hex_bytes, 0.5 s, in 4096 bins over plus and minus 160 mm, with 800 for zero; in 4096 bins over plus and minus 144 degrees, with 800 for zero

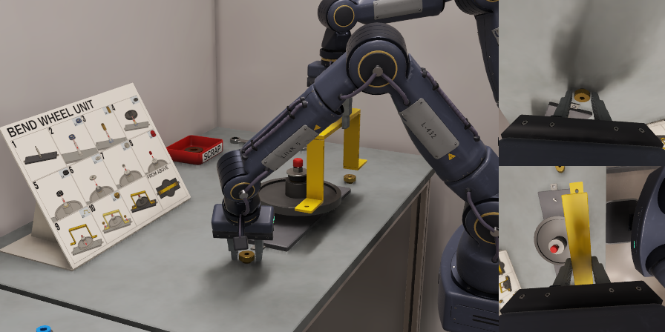R 177 439 1549, 1 100 0, 89 -1 -45, 36. L -8 647 1351, 6 88 46, -99 0 12, 36. Base. Camera 1527, 0 33 94, 100 1 0

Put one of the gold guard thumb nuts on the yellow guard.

7FF4569E7800800800C49800805800800800800D1C800800800
